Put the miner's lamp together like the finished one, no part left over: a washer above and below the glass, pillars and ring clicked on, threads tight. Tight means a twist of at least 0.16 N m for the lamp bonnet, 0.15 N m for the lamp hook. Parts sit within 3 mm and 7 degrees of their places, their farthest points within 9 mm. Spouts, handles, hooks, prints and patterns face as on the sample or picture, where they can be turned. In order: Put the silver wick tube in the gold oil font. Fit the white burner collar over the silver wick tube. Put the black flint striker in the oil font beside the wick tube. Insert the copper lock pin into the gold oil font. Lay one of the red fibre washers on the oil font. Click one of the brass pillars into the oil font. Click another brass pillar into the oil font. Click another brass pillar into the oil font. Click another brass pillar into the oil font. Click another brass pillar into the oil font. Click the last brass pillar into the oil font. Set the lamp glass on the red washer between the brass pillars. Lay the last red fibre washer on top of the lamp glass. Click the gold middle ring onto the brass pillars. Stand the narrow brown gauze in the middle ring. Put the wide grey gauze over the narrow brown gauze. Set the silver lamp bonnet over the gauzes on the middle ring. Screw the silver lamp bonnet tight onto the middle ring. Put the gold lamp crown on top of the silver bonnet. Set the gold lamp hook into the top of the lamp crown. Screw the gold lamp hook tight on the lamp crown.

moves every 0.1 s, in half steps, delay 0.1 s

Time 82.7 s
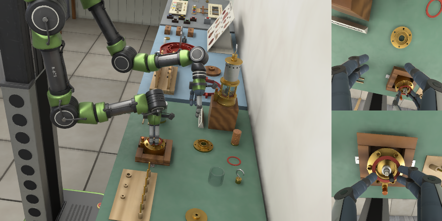C533 R502740571503600497507497400042t500471645i512532646m488528646e417693541 L548719602500600500510500401074t500546645i512455647m488455646e464681639

hold
R498500501499496498500
R498504501499488498500
R498506501500484500500
R498508501
R499510498
R497512499
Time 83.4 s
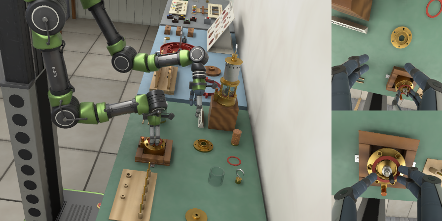C533 R502742571504600497514497401042t500471645i512532646m488528646e418693541 L548719602500600500510500401074t500546645i512455647m488455646e464681639

R497510499
R498508501
R498506501
hold
hold
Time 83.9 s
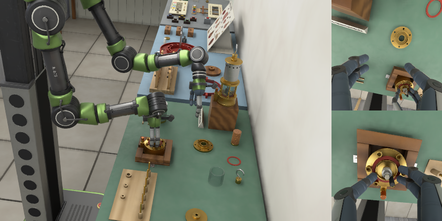C533 R502744571503600497514497401042t500472645i512532646m488528646e418693541 L548719602500600500510500401074t500546645i512455647m488455646e464681639

R498498501
hold
hold
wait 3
R497496499t500514496i500488498m500488497
R497490499t500508498i500492499m500493499
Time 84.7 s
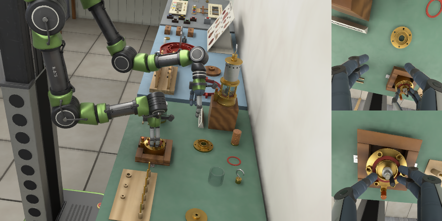C533 R502743571503600497514497401042t500472645i512532646m488528646e417693541 L548719602500600500510500401074t500546645i512455647m488455646e464681639

R497474499t500499500i500497500m500501500
R500458500t500495501i500500501m500504500
R500450500t500495501i500501500m500506500
R498452501i500501500m500504500
R496466500
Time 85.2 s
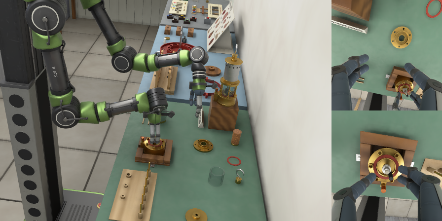C533 R502737571504600497514497401047t500467646i512532647m488531646e418693541 L548719602500600500510500401074t500546645i512455647m488455646e464681639

hold
R497494499
hold
hold
hold
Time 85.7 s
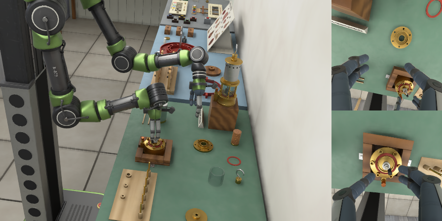C533 R502734571503600497514497401048t500467646i512532647m488532646e419693541 L548719602500600500510500401074t500546645i512455647m488455646e464681639

R498488494501500491500t500505500i500495500m500496500
R494478485502502484500t500513500i500488500m500488500
R490476461505502474500i500488500
R486482434505504465500i500488500m500488500
R483490405507504458500t500506500i500494500m500495500
R479496387506504452500i500496500m500496500
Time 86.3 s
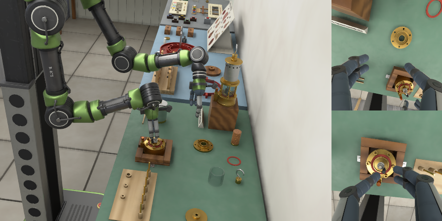C533 R502730566516599499512497401024t500479646i512520647m488520646e410693540 L548719602500600500510500401074t500546645i512455647m488455646e464682639

R479500377506504448500t500505498i500497498m500498499
R478502373504506446500t500501500i500499500m500498500
R479502370504506446500
R479502370504506446500
R480502372504506446500
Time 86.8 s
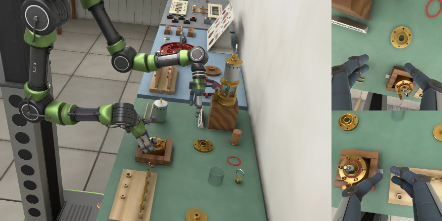C533 R498730540551586503508499400016t500483645i512516647m488516646e389691546 L548719602500600500510500401074t500546645i512455647m488455646e464681639

R480502372502506447500
R482504371501508445500
R481504369501506445500
R481506369502506447500
R481504369502506447500
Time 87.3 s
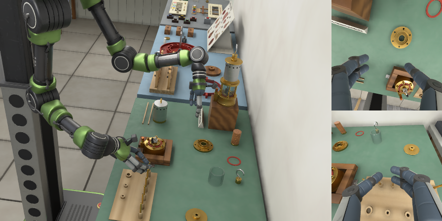C533 R495730512581558503504499400016t500483646i512516647m488516646e394690558 L548719602500600500510500401074t500546645i512455647m488455646e464681639

R482506371502506447500
R483510375501506445500
R484532394499506444500
R488556418499508446500
R492572454500506457500
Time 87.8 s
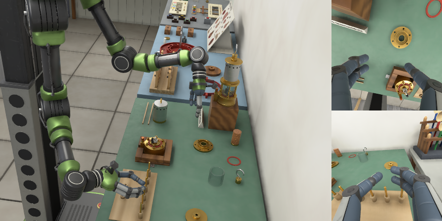C533 R492732485598521500500500400016t500483646i512516647m488516646e408693544 L548719602500600500510500401074t500546645i512455647m488455646e464681639

R494576481499504470500
R497566499
R498552505500502494500
R500530504
hold
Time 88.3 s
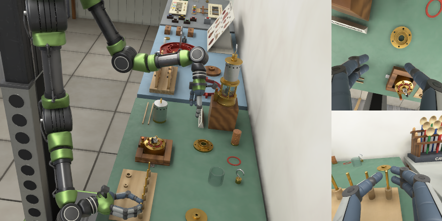C533 R491747479600499497497500400016t500483646i512516647m488516646e414692525 L548719602500600500510500401074t500546645i512455647m488455646e464681639

hold
hold
hold
R500496500499500503500
R502494499
R503494501499500503500
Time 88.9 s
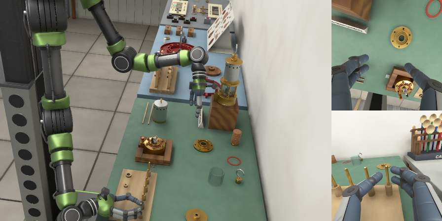C533 R492747478600500497497500400016t500483646i512516647m488516646e414692525 L548719602500600500510500401074t500546645i512455647m488455646e464681639

R501494502
hold
hold
R498498501
Rt500505500i500495500m500496500
Rt500506500i500494500
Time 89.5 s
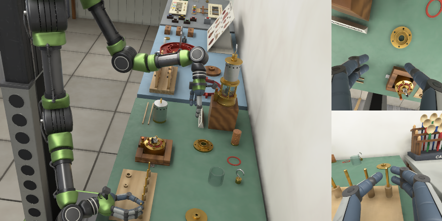C533 R492747478600501497497500400016t500483646i512516647m488516646e414692526 L548719602500600500510500401074t500546645i512455647m488455646e464681639

Rt500506500i500494500m500495500
Rt500506500i500494500m500495500
Rt500506500i500494500m500495500
Rt500501499i500499499m500495500
Rt500505498i500496498m500498499
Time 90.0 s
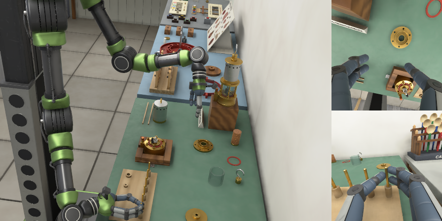C533 R492747478600501497497500400003t500490647i512509648m488510647e414692526 L548719602500600500510500401074t500546645i512455647m488455646e464681639

Rt500510495i500492496m500495497
Rt500514493i500489495m500492495
Rt500514493m500491496
R498496501t500513494i500489495
R498480501
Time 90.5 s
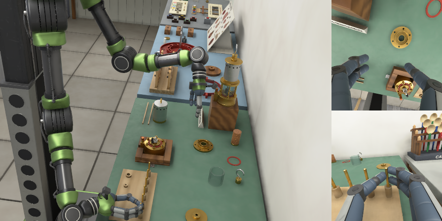C533 R492747478600501497497500400001t500492645i512509647m488509646e414692526 L548719602500600500510500401074t500546645i512455647m488455646e464681639

R498458501500498500500
R498432501500496500500
R498414505500492500500
R503406523500486500500
R511410547500478500500
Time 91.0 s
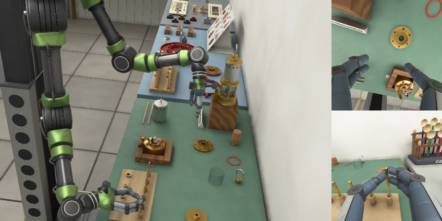C533 R492735479600501500500500400001t500492645i512509647m488510646e411693534 L548719602500600500510500401074t500546645i512455647m488455646e464681639

R519432583499474498500
R522460612499472498500
R523480633499470498500
R523488640499468498500
R523490640501470497500
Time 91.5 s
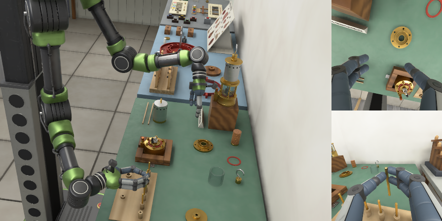C533 R497724499598502519519500402001t500492645i512509647m488510646e407693544 L548719602500600500510500401074t500546645i512455647m488455646e464681639

R524492637501470497500
R523494635502472499500
R525494635500472500500
R525494635500472500500
R526492636499472498500
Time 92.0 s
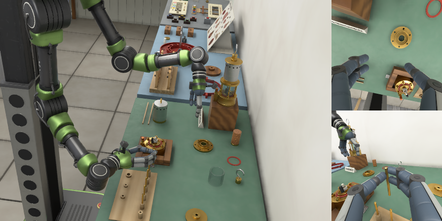C533 R502723529592501539539500408001t500492645i512509647m488510646e400692548 L548719602500600500510500401074t500546645i512455647m488455646e464681639

R526492636499472498500m500490496
R526494636499472498500
R525494635500472500500
R526498632500472500500
R523512614500474500500
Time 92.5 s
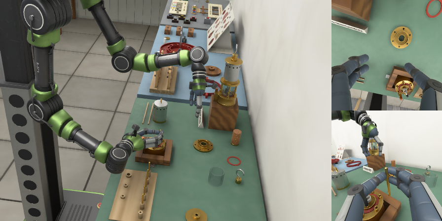C533 R508721559582501557557500418001t500492645i512509647m488510646e398692544 L548719602500600500510500401074t500546645i512455647m488455646e464681639

R520530589500476500500
R511542554500480500500
R506542526
R500528506500494500500
R498514501
